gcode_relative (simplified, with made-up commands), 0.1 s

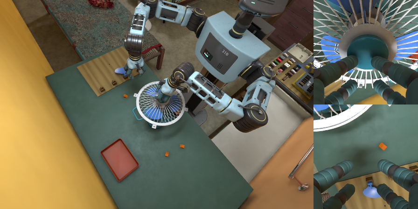R 499 -207 260, 1 -1 -100, 97 -23 1, 29, tips 18 -23 131, 19 23 131, -19 23 131, -19 -23 131. L 474 -11 285, 22 -22 -95, 71 71 0, 15, tips 18 14 129, 19 -17 129, -19 -19 130, -19 18 130. Base. Camera 781 246 971, -34 -29 -89, -80 59 11

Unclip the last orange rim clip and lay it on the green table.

T1 G91 G1 X-20.2 Y13.2 Z0.6 A-0.3 B0.3 C-4.4 S29.5
T2 G91 G1 X0.0 Y0.0 Z0.0 A0.0 B0.0 C0.0 S21.8
